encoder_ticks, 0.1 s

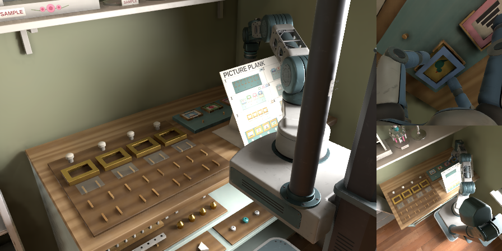R joints 50 -21 63 51 0 66 -29, 625 -382 49, 0 0 -100, 100 0 0, 51, tips 0 -35 157, 112 0 148, 0 35 157, -113 0 147. Torso joints 547. Base. Camera -375 694 645, 72 -51 -48, -59 -80 -4
2618,1809,2767,2626,2046,2802,1718,51,0,-35,157,112,0,148,0,35,157,-113,0,147,547,0,0,2048

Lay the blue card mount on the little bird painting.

2619,1807,2768,2630,2047,2798,1718,37,0,-33,157,112,0,148,0,31,156,-112,0,148,547,0,0,2048
